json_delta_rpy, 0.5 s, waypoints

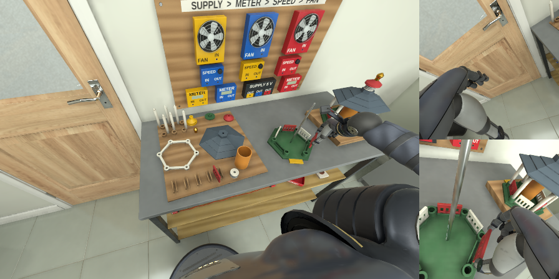R 338 -637 100, 18 11 -98, 52 -85 0, 37, tips 15 10 124, 15 80 125, 6 43 69, -10 41 61, -21 40 56. L 421 340 312, 0 0 -100, -100 0 0, 96, tips 15 12 123, 21 -106 124, 4 -106 125, -13 -107 122, -28 -104 102. Base. Camera 121 -32 602, 59 -27 -76, -41 -91 0

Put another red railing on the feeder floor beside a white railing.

{"right": {"position": {"x": -0.6, "y": 0.1, "z": -13.9}, "rotation": {"roll": -0.1, "pitch": 0.0, "yaw": -0.2}, "grip": 0.23, "thumb": {"thumb_x": 0.6, "thumb_y": 4.9, "thumb_z": -0.1}, "index": {"index_x": 0.3, "index_y": -4.7, "index_z": -0.2}, "middle": {"middle_x": 0.0, "middle_y": 0.0, "middle_z": -0.1}, "ring": {"ring_x": -0.1, "ring_y": 0.1, "ring_z": -0.1}, "little": {"little_x": 0.3, "little_y": 0.1, "little_z": 0.0}}, "left": {"position": {"x": -0.1, "y": 0.5, "z": -0.1}, "rotation": {"roll": 0.0, "pitch": -0.1, "yaw": 0.0}}, "base": {"forward": -0.2, "left": 0.0, "turn_left": 0.0}}
